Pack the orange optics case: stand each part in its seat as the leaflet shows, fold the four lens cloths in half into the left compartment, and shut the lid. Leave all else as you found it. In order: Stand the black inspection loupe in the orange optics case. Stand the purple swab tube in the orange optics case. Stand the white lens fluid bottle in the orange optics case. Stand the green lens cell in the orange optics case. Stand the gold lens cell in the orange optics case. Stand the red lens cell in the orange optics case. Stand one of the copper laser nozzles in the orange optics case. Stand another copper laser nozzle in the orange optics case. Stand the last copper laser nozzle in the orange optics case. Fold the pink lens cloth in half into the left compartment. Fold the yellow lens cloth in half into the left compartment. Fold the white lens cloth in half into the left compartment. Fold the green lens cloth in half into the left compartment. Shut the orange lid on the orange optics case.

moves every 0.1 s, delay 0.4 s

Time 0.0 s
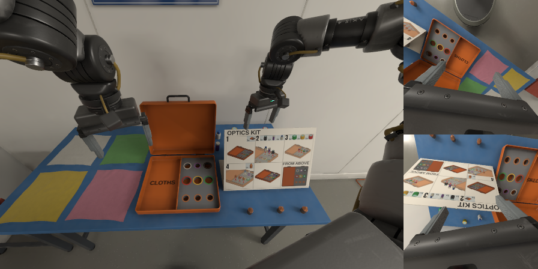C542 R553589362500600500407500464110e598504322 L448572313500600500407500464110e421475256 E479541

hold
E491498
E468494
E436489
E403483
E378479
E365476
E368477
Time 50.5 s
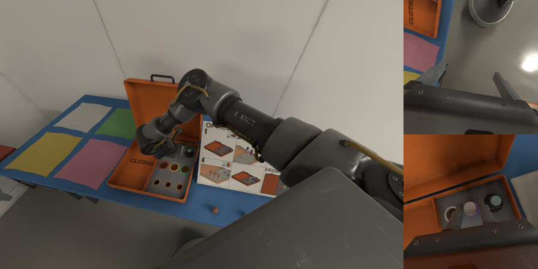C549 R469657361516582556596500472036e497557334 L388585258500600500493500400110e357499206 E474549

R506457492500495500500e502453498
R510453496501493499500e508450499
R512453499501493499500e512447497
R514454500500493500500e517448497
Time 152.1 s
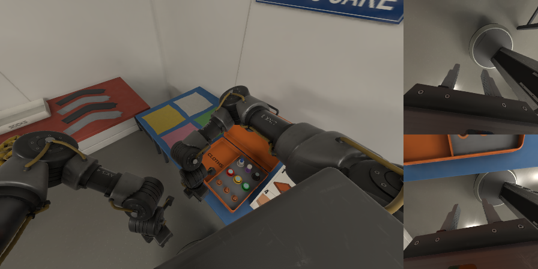C549 R491669304500600500574500433051e531576345 L460670269500600499575500433050e413571293 E474549

B500500535
B500500526
R501500500 B500500516
R502500500 B500500507
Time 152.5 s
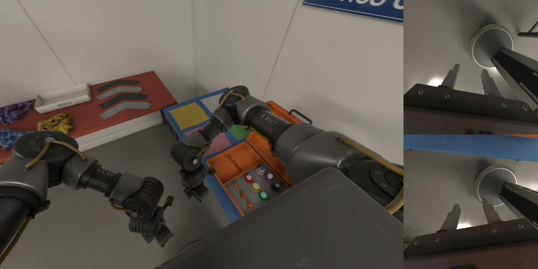C549 R491669304500600500574500433051e530576345 L460670269500600499575500433050e412571292 E474549

B503500501
B509500500
B515500500
B521500500
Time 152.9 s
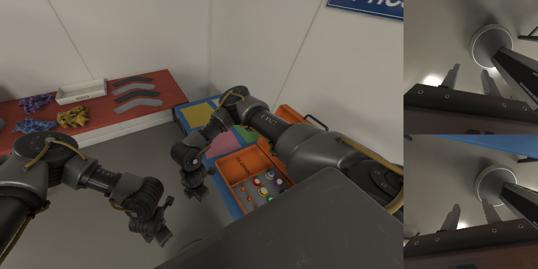C549 R491669304500600500574500433051e528576346 L460670269500600499575500433050e411571290 E474549

R498501502 B527500500
L499500502 B533500500
B538500500
B543500500
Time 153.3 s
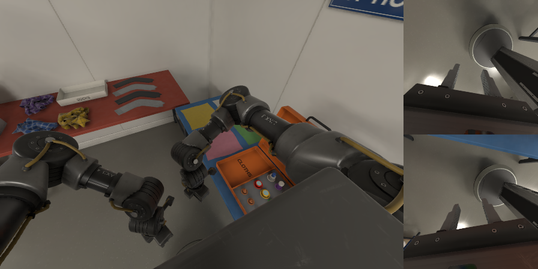C549 R491669304500600500574500433051e527576346 L460670270500600500575500433050e411571290 E474549

B548500500
B552500500
B557500500
B560500501
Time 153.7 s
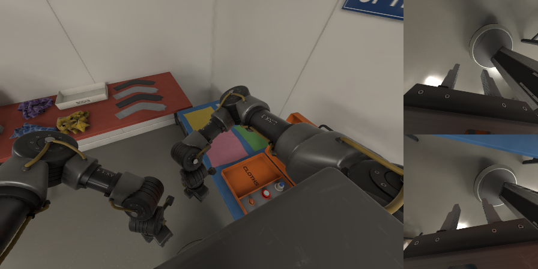C549 R491669304500600500574500433051e528576344 L460670270500600500575500433050e411571289 E474549

B564500501
B566500501
B568500500
R500500500 B571500500
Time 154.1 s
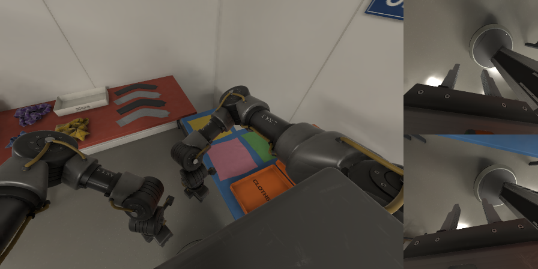C549 R491669304500600500574500433051e529576343 L460670270500600500575500433050e412571287 E474549

B571500501
B572500501
B571500501
B572500501
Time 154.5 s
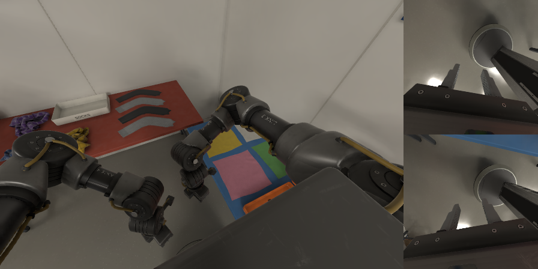C549 R491669304500600500574500433051e529576343 L460670270500600500575500433050e412571287 E474549

B571500501
B571500500
B567500500
B564500501
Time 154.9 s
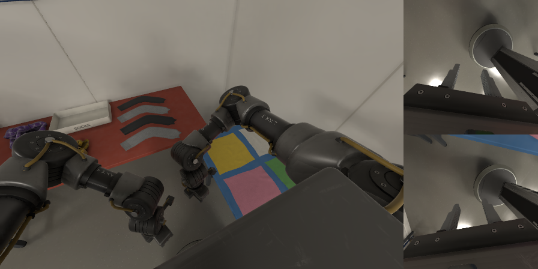C549 R491669304500600500574500433051e529576342 L460670269500600499575500433050e412570287 E474549

B561500501
B558500500
B555500500
B550500501
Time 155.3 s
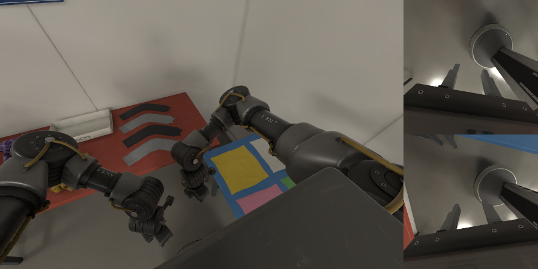C549 R491669304500600499574500433051e529576342 L460670269500600499575500433050e413570286 E474549

B546500501
B542500500
B535500500
B530500500
